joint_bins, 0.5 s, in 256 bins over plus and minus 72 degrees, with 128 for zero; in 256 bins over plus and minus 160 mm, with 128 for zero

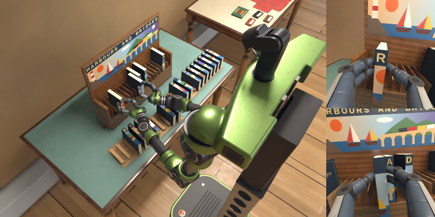R joints -8 3 75 121 -33 -38, 691 -118 232, 99 -8 14, -9 -100 0, 18, tips 0 -18 144, 12 17 147, -12 17 146. L joints -16 4 81 102 -20 -12, 693 53 234, 100 7 -2, 7 -100 0, 18, tips 0 17 145, 12 -18 146, -12 -18 146. Torso joints 717. Base. Camera -96 658 1480, 37 -47 -80, -78 -63 0

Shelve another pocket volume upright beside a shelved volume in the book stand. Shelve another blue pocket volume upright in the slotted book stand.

128 126 130 128 130 130 54 128 116 131 128 139 131 128 139 131 130 136 116 135 126 120 47 128 148 136 128 112 134 128 112 133 128 128 128 128
